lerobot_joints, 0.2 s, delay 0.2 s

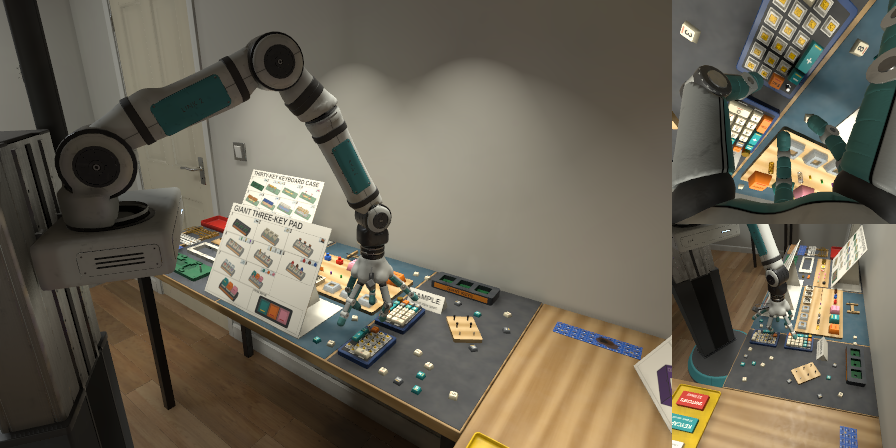R joints -7 57 95 0 28 -96, 597 68 80, 0 0 -100, -22 98 0, 66, tips 0 -48 147, 113 -37 129, 22 30 147, -22 30 147, -112 -36 130. Torso joints 872. Base. Camera 255 -787 644, 26 90 -34, 96 -29 -2
{"j1.pos": -7.1, "j2.pos": 57.5, "j3.pos": 95.0, "j4.pos": 0.1, "j5.pos": 27.5, "j6.pos": -95.7, "grip.pos": 42, "thumb_x.pos": 0.0, "thumb_y.pos": -47.5, "thumb_z.pos": 147.0, "index_x.pos": 112.6, "index_y.pos": -36.6, "index_z.pos": 129.0, "middle_x.pos": 22.1, "middle_y.pos": 30.4, "middle_z.pos": 146.9, "ring_x.pos": -22.2, "ring_y.pos": 30.2, "ring_z.pos": 146.9, "little_x.pos": -112.4, "little_y.pos": -36.3, "little_z.pos": 129.6, "t1.pos": 871.8, "forward.pos": 0.0, "left.pos": 0.0, "turn_left.pos": 0.0}

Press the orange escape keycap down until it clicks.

{"j1.pos": -7.3, "j2.pos": 57.8, "j3.pos": 94.8, "j4.pos": 2.6, "j5.pos": 27.3, "j6.pos": -91.2, "grip.pos": 28, "thumb_x.pos": 0.0, "thumb_y.pos": -35.2, "thumb_z.pos": 145.5, "index_x.pos": 112.1, "index_y.pos": -36.6, "index_z.pos": 130.0, "middle_x.pos": 17.6, "middle_y.pos": 24.7, "middle_z.pos": 145.4, "ring_x.pos": -17.8, "ring_y.pos": 24.6, "ring_z.pos": 145.4, "little_x.pos": -112.5, "little_y.pos": -36.3, "little_z.pos": 129.5, "t1.pos": 871.8, "forward.pos": 0.0, "left.pos": 0.1, "turn_left.pos": 0.0}
